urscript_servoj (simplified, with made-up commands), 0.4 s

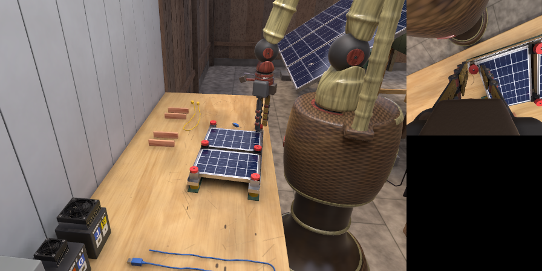R joints -17 -11 43 130 -1 18 -155, 297 81 87, 0 -1 -100, 13 99 -1, 35. Torso joints 185. Base. Camera 136 1117 584, 32 -82 -47, -93 -36 -1
servoj([-0.2966, -0.1873, 0.7438, 2.2763, -0.0202, 0.3084, -2.6972])
rq_move(188)
set_torso([0.185])
set_base([0.000, 0.000, 0.0000])

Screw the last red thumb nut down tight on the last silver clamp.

servoj([-0.2889, -0.1860, 0.7404, 2.2775, -0.0006, 0.3087, -2.4464])
rq_move(228)
